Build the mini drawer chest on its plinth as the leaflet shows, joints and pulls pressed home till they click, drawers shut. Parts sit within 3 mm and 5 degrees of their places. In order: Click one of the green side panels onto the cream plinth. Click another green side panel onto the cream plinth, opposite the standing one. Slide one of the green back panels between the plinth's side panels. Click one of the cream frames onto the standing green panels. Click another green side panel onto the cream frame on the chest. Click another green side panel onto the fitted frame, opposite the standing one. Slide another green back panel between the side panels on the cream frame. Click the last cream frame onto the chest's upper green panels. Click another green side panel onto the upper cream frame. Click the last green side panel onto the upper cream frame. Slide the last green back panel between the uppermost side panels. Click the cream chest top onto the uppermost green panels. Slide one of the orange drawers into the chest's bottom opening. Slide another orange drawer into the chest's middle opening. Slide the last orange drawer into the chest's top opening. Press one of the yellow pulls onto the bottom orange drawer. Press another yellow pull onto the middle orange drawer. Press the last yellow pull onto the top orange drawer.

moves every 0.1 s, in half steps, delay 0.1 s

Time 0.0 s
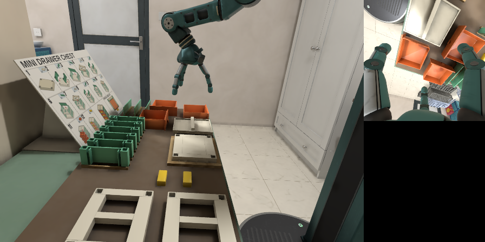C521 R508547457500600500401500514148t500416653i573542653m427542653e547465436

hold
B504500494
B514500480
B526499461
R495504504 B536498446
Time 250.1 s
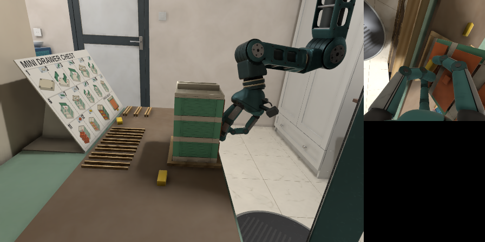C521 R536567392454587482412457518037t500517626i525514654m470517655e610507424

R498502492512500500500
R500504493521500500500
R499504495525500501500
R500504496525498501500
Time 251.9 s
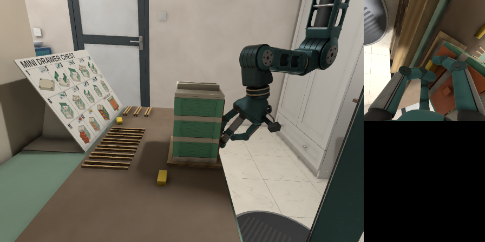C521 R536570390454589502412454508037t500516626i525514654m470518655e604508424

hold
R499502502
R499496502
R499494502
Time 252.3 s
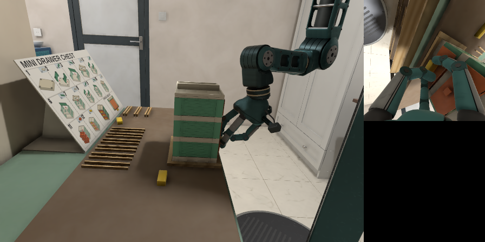C521 R536570390453588502412453508037t500517626i524514654m469518655e604508424

R500492500
hold
R500496500
hold
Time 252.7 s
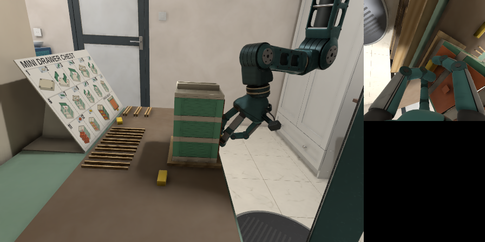C521 R536569391454589502412454508037t500517626i524514654m469518655e604508424

hold
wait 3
R500504500
R500506500
hold
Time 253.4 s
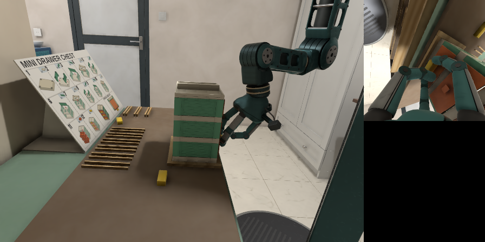C521 R536569391454589502412454508037t500517626i524514654m469518655e604508424

R500502500
hold
hold
Rt500501498i504503500m493504500
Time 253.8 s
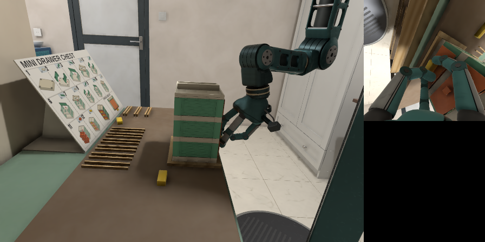C521 R536570391454589502412454508037t500517626i524514654m469518655e604508424

Rt500500499i507504500m489507500
Ri510506500m488507500
Ri505503499m494504499
R500500500i499499499m501499498
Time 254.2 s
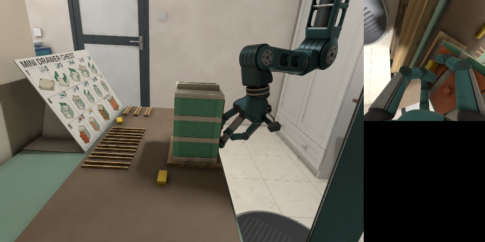C521 R536570391454589502412454508049t500517625i531518654m460523655e604508424

Ri496498499m505497498
Rt500500501
hold
Rt500500502
Rt500500502m500500499
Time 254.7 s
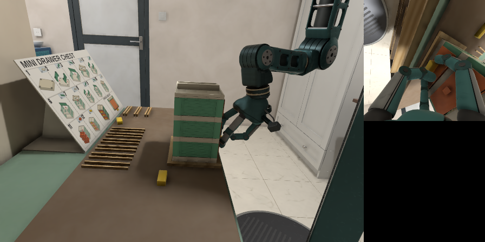C521 R536570391454589502412454508046t500517626i529517653m463521653e604508424

Rt500500502
hold
R500498500t500500498
R500494500t500500497
